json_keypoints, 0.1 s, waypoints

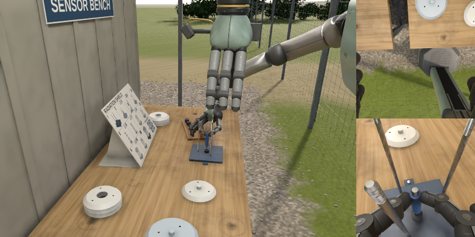R 579 -262 107, 8 84 -53, 100 -7 3, 7, tips 0 -13 144, 23 79 145, 0 12 146, -23 78 145. L 448 352 496, 0 0 -100, 0 -100 0, 126, tips 0 76 145, 23 -74 147, 0 -74 147, -23 -74 147. Base. Camera 397 915 660, 25 -89 -38, -96 -27 0
{"right": {"points": [570.0, -362.5, 171.4, 565.6, -260.5, 106.8, 592.7, -262.5, 107.6], "thumb": [0.0, -13.0, 143.9], "index": [23.0, 79.1, 144.9], "middle": [0.0, 11.9, 145.9], "ring": [-23.0, 77.6, 145.0]}, "left": {"points": [447.7, 352.7, 616.3, 447.5, 279.2, 496.6, 447.6, 425.3, 496.0], "thumb": [0.0, 75.7, 144.9], "index": [23.0, -74.0, 146.6], "middle": [0.0, -74.0, 146.6], "ring": [-23.0, -74.0, 146.6]}, "base": [0.0, 0.0, 0.000]}

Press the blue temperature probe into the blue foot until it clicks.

{"right": {"points": [569.3, -362.9, 168.3, 568.5, -261.2, 103.7, 588.5, -262.7, 104.3], "thumb": [0.0, 9.1, 131.8], "index": [23.0, 78.8, 145.1], "middle": [0.0, -22.1, 124.9], "ring": [-23.0, 78.4, 144.9]}, "left": {"points": [447.7, 351.3, 616.2, 447.5, 278.3, 496.1, 447.5, 424.4, 496.2]}}
